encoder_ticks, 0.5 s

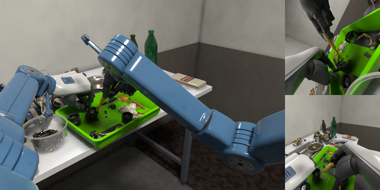R joints 36 13 -29 106 -16 -109 102, 829 -206 137, 53 14 -84, 25 -97 -1, 0, tips 21 52 177, 33 80 178, 8 65 173, -14 61 80, -31 59 72. L joints 67 -1 -54 33 104 -54 -100, 959 -167 51, 39 -38 -84, 19 93 -32, 0, tips 24 -54 176, 25 -80 177, 9 -64 89, -14 -61 79, -31 -59 73. Torso joints 291. Camera 205 203 492, 66 -61 -44, -68 -74 0
2461,2197,1721,3254,1869,807,3211,0,21,52,177,33,80,178,8,65,173,-14,61,80,-31,59,72,2805,2035,1430,2425,3229,1434,908,0,24,-54,176,25,-80,177,9,-64,89,-14,-61,79,-31,-59,73,291

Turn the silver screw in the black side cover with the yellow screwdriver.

2457,2200,1723,3256,1870,813,3212,0,26,74,169,29,60,170,8,64,172,-15,60,80,-31,59,72,2803,2032,1429,2417,3228,1434,903,0,28,-76,168,28,-54,166,9,-65,89,-15,-61,79,-31,-59,73,291
